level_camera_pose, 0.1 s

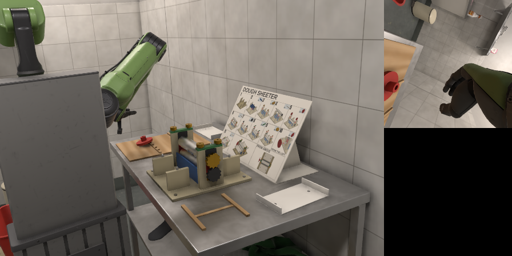R -299 356 1519, 56 22 80, -82 0 57, 25, tips 15 27 124, 24 67 126, 7 67 125, -10 40 66. Base. Camera 533, -2 28 96, 100 6 0
R425589630556522580418500557025t500500500i500500500m500500500r500500500 B500500500

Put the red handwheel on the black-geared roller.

R425590630555524580418500557029t500496500i500504500m500504500
